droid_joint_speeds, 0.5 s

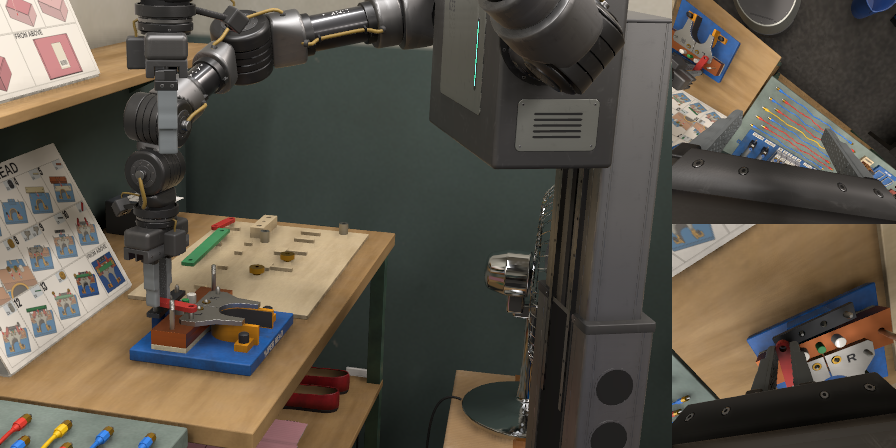R joints 82 1 -113 58 -66 5 6, 589 -73 88, 0 0 -100, -58 -81 0, 18. L joints 128 25 -128 88 -72 35 147, 572 272 421, 0 0 -100, 0 100 0, 110. Torso joints 866. Base. Camera 580 1498 665, -17 -95 -28, -99 16 3

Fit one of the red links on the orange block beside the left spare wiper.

[-0.04, -0.02, -0.02, -0.07, 0.03, 0.00, -0.04, 1.00, 0.00, 0.00, 0.00, 0.00, 0.00, 0.00, 0.00, 0.00, 0.000, 0.000, 0.000, 0.000]
